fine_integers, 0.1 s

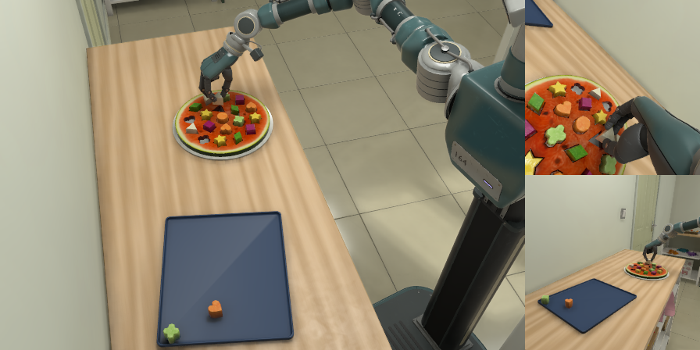R 357 -669 73, 0 0 -100, 100 -9 0, 13, tips 15 33 124, 24 61 125, 6 60 125, -10 43 56, -22 41 51. Base. Camera 803 465 1067, -31 -60 -74, -89 46 0
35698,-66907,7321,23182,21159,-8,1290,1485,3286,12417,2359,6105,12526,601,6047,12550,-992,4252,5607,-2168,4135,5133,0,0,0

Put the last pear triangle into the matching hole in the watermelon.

35587,-66960,7013,23208,21187,127,0,1592,4321,12130,2268,5650,12396,591,5472,12327,-1019,4190,5649,-2134,4135,5138,-4,0,0
